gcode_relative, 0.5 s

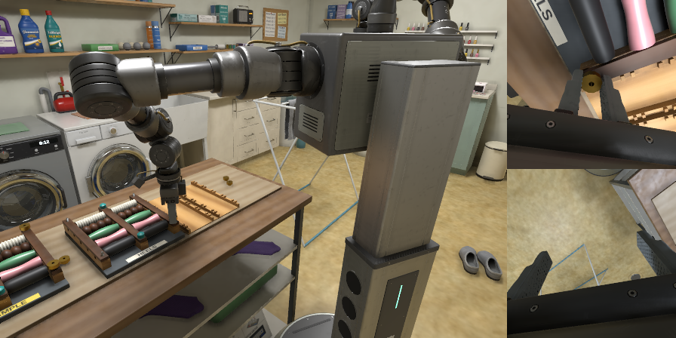R 339 -187 453, 0 0 -100, 0 100 0, 110. L 217 522 77, 0 0 -100, 99 -15 0, 23. Base. Camera -610 589 582, 85 -34 -40, -36 -93 1

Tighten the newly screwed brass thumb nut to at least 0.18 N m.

T2 G91 G1 X0.0 Y0.0 Z0.0 A0.0 B0.0 C-64.4 S12.4
